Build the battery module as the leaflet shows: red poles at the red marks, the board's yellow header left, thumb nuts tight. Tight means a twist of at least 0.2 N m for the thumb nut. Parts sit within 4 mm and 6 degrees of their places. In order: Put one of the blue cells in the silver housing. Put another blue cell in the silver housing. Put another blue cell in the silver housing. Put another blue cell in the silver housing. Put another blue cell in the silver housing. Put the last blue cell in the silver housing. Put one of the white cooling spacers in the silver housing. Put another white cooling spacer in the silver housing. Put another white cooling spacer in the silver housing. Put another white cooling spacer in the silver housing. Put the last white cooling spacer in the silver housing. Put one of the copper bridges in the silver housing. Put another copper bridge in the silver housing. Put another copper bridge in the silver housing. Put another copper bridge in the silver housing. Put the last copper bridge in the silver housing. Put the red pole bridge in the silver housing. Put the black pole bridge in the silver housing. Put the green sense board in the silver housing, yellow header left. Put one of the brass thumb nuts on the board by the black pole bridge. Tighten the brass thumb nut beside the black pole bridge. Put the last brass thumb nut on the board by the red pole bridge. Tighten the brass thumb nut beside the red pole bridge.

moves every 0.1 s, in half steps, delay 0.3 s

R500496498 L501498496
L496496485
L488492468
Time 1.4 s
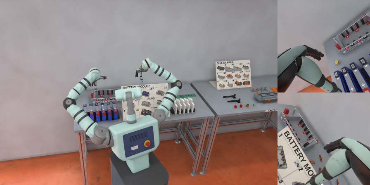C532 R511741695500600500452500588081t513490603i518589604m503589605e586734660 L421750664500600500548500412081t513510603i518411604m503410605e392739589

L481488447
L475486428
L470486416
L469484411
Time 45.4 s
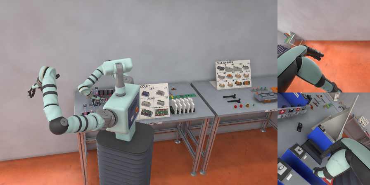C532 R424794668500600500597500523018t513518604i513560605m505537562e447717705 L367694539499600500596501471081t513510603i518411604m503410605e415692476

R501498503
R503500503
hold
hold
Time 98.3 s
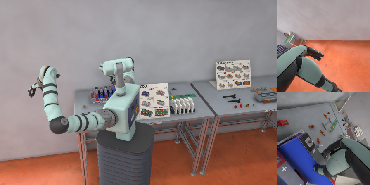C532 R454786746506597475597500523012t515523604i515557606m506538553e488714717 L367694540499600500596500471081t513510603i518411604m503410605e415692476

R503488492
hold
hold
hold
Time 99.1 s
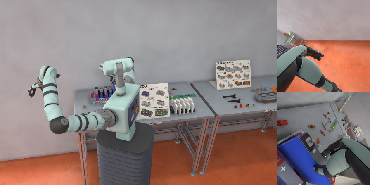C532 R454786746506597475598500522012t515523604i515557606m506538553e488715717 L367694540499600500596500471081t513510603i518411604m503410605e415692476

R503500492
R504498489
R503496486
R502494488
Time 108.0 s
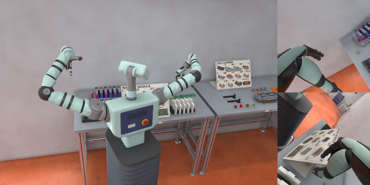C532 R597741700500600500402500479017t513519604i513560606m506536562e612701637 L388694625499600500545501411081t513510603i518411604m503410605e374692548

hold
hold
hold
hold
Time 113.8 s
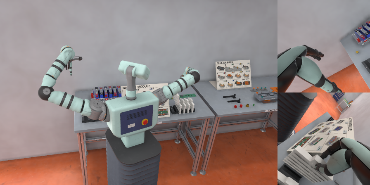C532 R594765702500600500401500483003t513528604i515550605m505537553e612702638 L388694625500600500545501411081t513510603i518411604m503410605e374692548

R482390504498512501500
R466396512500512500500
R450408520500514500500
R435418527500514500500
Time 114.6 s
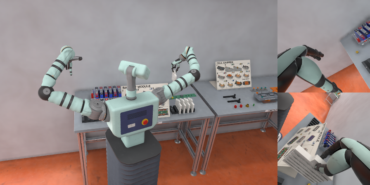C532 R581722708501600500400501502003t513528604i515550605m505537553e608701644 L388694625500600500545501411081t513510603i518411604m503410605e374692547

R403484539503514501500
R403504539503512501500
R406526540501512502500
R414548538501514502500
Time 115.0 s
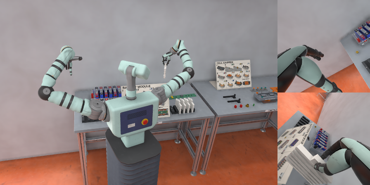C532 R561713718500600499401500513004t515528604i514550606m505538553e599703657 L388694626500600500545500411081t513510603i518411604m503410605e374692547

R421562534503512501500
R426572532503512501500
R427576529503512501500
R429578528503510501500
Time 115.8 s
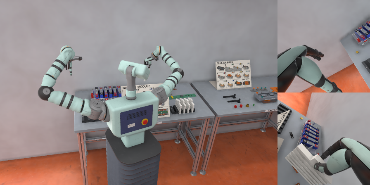C532 R524738735500600500405500531004t515528604i514550606m505538553e584716673 L388694625500600500545501411081t513510603i518411604m503410605e374692547

R471534510
Rt500513496
hold
R501498497
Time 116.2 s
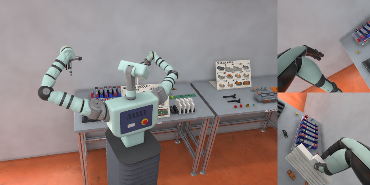C532 R513751740500600499406500534004t515528604i514550606m505538553e576722677 L388694626500600500545500411081t513510603i518411604m503410605e374692547

hold
B501500503
B503499513
B505497527
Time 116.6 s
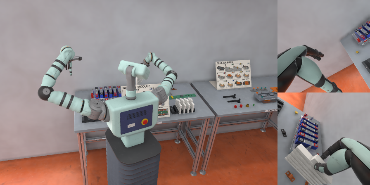C532 R512752741500600500406500535004t515528605i514550606m505538553e576723677 L388694625500600500545501411081t513510603i518411604m503410605e374692547

B508495540
B511495551
B512494560
B513493566
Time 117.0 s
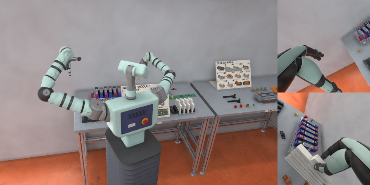C532 R502752743500600500404500529004t514528605i514550606m505538552e568723685 L385694620500600500550501414081t513510603i518411604m503410605e377692540

B515493571
B515493572
B514493569
B514494565
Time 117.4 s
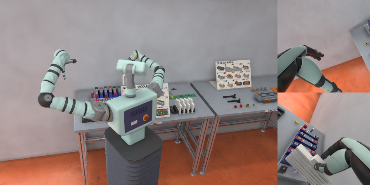C532 R469752747500600500401500510004t514528605i514550606m505538552e543723703 L377694604500600500566500425081t513510603i518411604m503410605e385692523

B512495557
B509495547
B507496535
B505498521
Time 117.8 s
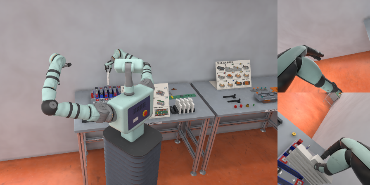C532 R432752743500600500401500489004t514528605i514550606m505538552e515723716 L372694585499600500580501440081t513510603i518411604m503410605e396692507

B502499508
hold
hold
hold
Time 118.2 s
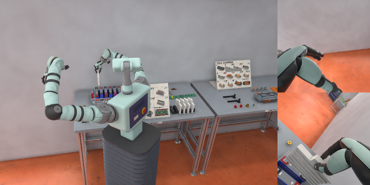C532 R416752739500600500402500480004t514528605i514550606m505538552e505723719 L371694576499600500585501448081t513510603i518411604m503410605e401692502

hold
hold
Rt500514495
hold
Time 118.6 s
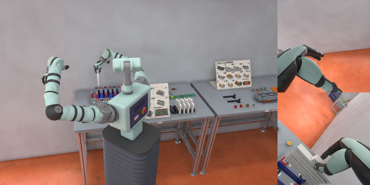C532 R416752739500600500402500480004t514528605i514550606m505538552e505723719 L371694576499600500585501448081t513510603i518411604m503410605e401692502

hold
R504516498
R504540498
R504554498
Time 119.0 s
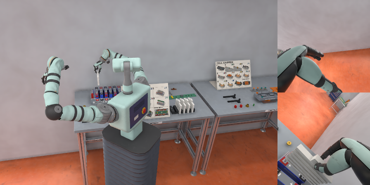C532 R416752739500600500402500480004t514528604i514550606m505538552e505723719 L371694576500600500585500448081t513510603i518411604m503410605e401692502

R504560498500502500500
R504554498
R504540498
R504520498
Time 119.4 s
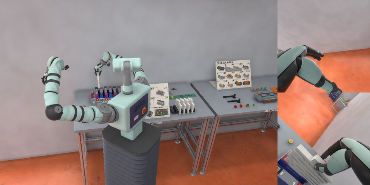C532 R417762739500600500402500480004t514528604i514550606m505538552e506728719 L371694576499600500585501448081t513510603i518411604m503410605e401692502

hold
hold
hold
R502500496502498504500
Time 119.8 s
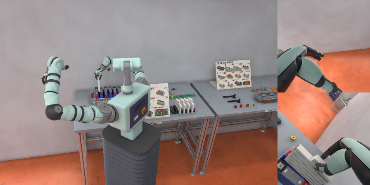C532 R417770739500600500402500481004t514528604i514550606m505538552e507731719 L371694576499600500585500448081t513510603i518411604m503410605e401692502

R500504496501496508500
R500502496501496506500
hold
R502496498
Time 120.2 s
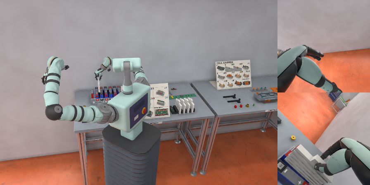C532 R417771739497600501402497479004t514528604i514550606m505538552e508732719 L371694576500600500585500448081t513510603i518411604m503410605e401692502

hold
hold
R502500498
R502504498
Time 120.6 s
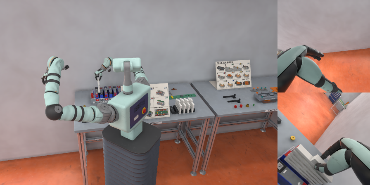C532 R417771739496600501402497479004t514528604i514550606m505538552e508733719 L371694576499600500585501448081t513510603i518411604m503410605e401692502

R502508498
R502510498
R502508498
R502508498
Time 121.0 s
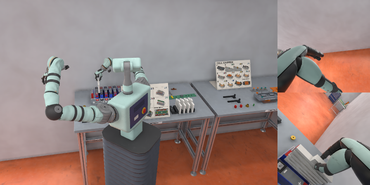C532 R417773739496600501402497479004t514528604i514550606m505538552e508733719 L371694576499600500585501448081t513510603i518411604m503410605e401692502

R502508498
R502508498
R500508498
R500506498
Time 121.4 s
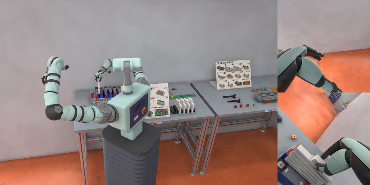C532 R417775739496600501402497479004t514528604i514550606m505538552e509735719 L371694576499600500585500448081t513510603i518411604m503410605e401692502

R502502498
hold
hold
R502510498496502500500
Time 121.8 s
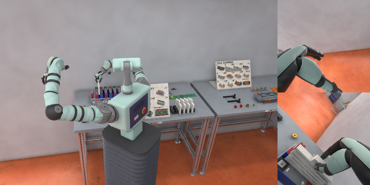C532 R417778739496600501402497479004t514528604i514550606m505538552e508736719 L371694576499600500585500448081t513510603i518411604m503410605e401692502

R500522500492502499500
R500522500494500499500
R502518498
R502514500
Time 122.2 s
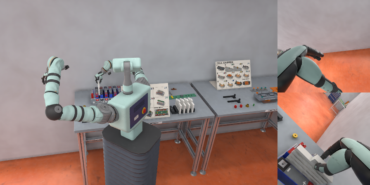C532 R417780739497600498402496480004t514528604i514550606m505538552e508737719 L371694576499600500585501448081t513510603i518411604m503410605e401692502

R502510502
R502506502
R500502504
R499500506
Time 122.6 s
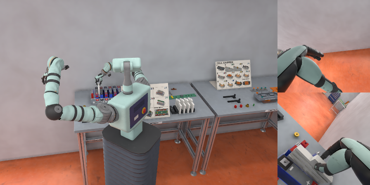C532 R417785740497600497402496479003t514528604i514550606m505538552e507739718 L371694576499600500585500448081t513510603i518411604m503410605e401692502

R500502504
R500506500
R502510498
R505512492504502500500
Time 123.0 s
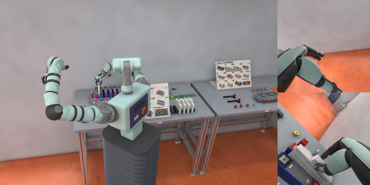C532 R416786741497600497402496479003t514528604i514550606m505538552e506740718 L371694576499600500585501448081t513510603i518411604m503410605e401692502

R505514488508500501500
R503508490
hold
hold
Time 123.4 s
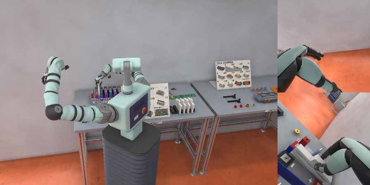C532 R417790740497600500402497480004t514528604i514550606m505538552e507742718 L371694576500600500585500448081t513510603i518411604m503410605e401692502

R502496498
hold
R504506496502502502500
R505516494504502502500
R503524494504500500500
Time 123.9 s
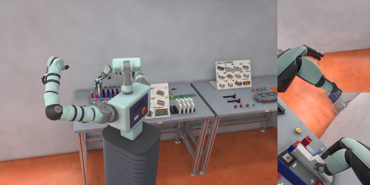C532 R417790740497600500402497479004t514528604i514550606m505538552e507742718 L371694576500600500585500448081t513510603i518411604m503410605e401692502

R500528496
R502524498
R502514498
R502504498
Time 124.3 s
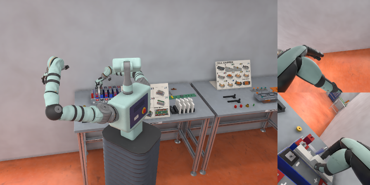C532 R417795739496600502402497480004t514528604i514550606m505538552e508745717 L371694576499600500585501448081t513510603i518411604m503410605e401692502

R502498498
hold
hold
Rt501510497i501489496
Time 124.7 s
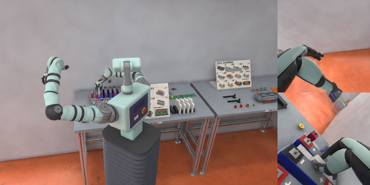C532 R417798739496600502402496480003t514528604i514550606m505538552e508746717 L371694576499600500585500448081t513510603i518411604m503410605e401692502

Rt500503499i500496499
Rt500499500i500501500
Rt500499500
Rt500499500i500502500
Rt500498500i500502500
Rt500494500i500507500m500500501
Rt500493500m500499505
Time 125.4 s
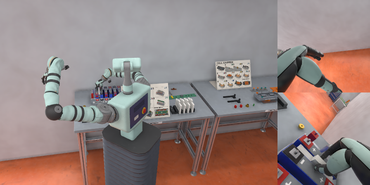C532 R417798739496600503402497480007t513526605i513552606m505538552e508746717 L371694576499600500585501448081t513510603i518411604m503410605e401692502

Rt500493500i500504500m500499504
Rm500499506
R502492498t499497500m500499504
R502472498
R502448498t499502500m500499503
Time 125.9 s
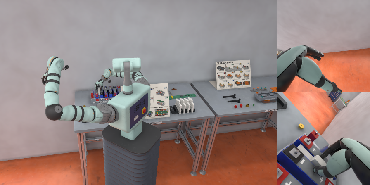C532 R417798739496600503402497480015t513520604i513558606m505537556e508746717 L371694576499600500585501448081t513510603i518411604m503410605e401692502

R502424498t500503500m500500502
R502404498i499500499m500500502
R500392498
R502388498m500501501
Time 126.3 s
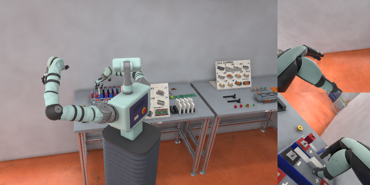C532 R417791739496600503402497480016t512518604i513558606m505536560e509741718 L371694576500600500585500448081t513510603i518411604m503410605e401692502

R502390498
R502398498
R502416498
R502438498
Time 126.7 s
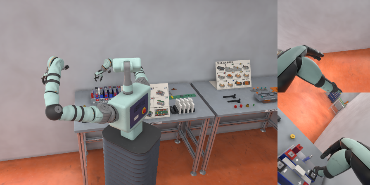C532 R417767739496600503402496480014t513521604i513558605m505536562e509729719 L371694576499600500585501448081t513510603i518411604m503410605e401692502

R500466498
R500488498
hold
hold
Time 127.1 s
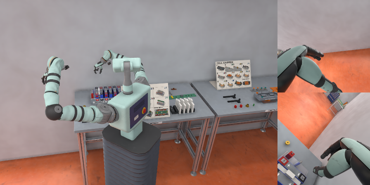C532 R417751739496600503402496480014t513521604i513558605m505537562e508723719 L371694576499600500585501448081t513510603i518411604m503410605e401692502

hold
hold
R504498500
hold
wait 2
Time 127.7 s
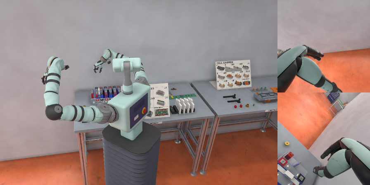C532 R417751739496600503402497480014t513521604i513558605m505537562e508723719 L371694576499600500585501448081t513510603i518411604m503410605e401692502

B500500497
B499498487
B497496473
B496495459
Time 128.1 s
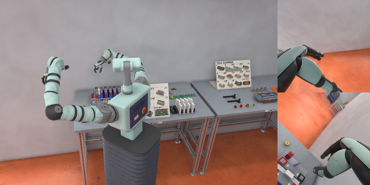C532 R418751739496600503402497480014t513521604i513558605m505537562e508723719 L371694576499600500585501447081t513510603i518411604m503410605e401692503

B495493448
B494492439
B493491432
B493490429
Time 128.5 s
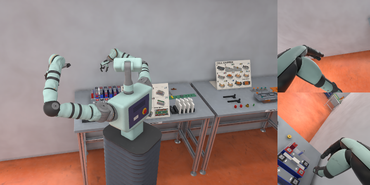C532 R438751748496600503400497492014t513521604i513558605m505537562e526723718 L373694592500600500578500438081t513510603i518411604m503410605e394692515

B493491429
B493491432
B494492438
B495493446
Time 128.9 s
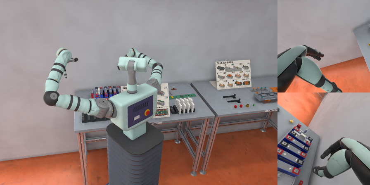C532 R480751759497600504401496513014t513521604i513558605m505537562e558723710 L382694620500600500563500422081t513510603i518411604m503410605e386691541

B496494458
B497496471
B498498485
hold
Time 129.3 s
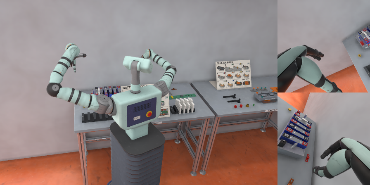C532 R512751761497600504405496530014t513521604i513558605m505537562e581723699 L393694640499600500549500413081t513510603i518411604m503410605e383691561

hold
hold
hold
hold
